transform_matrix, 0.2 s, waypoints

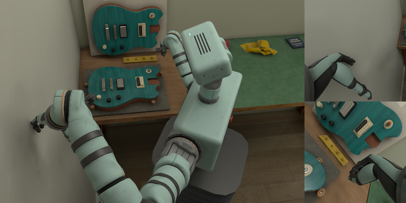R 354 -561 117, 0 0 -100, 59 -81 0, 1, tips 13 32 104, 18 44 105, 3 47 105. L 347 343 544, 0 0 -100, -100 0 0, 81, tips 13 10 103, 18 -89 104, 4 -90 105. Base. Camera -67 665 1223, 24 -60 -76, -92 -39 2
right matrix: 0.806 0.591 0.001 0.354 0.591 -0.806 -0.003 -0.561 -0.001 0.003 -1.000 0.117; gripper: 0.001; thumb: 0.013 0.032 0.104; index: 0.018 0.044 0.105; middle: 0.003 0.047 0.105
left matrix: -0.001 -1.000 -0.001 0.347 -1.000 0.001 -0.002 0.343 0.002 0.001 -1.000 0.544; gripper: 0.081; thumb: 0.013 0.010 0.103; index: 0.018 -0.089 0.104; middle: 0.004 -0.090 0.105
base: 0.000 0.000 0.000

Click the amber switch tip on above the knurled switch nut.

right matrix: 0.827 0.563 0.000 0.400 0.563 -0.827 -0.004 -0.481 -0.003 0.003 -1.000 0.115; gripper: 0.000; thumb: 0.013 0.041 0.101; index: 0.018 0.040 0.103; middle: 0.004 0.042 0.103
left matrix: 0.000 -1.000 0.000 0.347 -1.000 0.000 -0.001 0.343 0.001 0.000 -1.000 0.544; middle: 0.003 -0.090 0.105
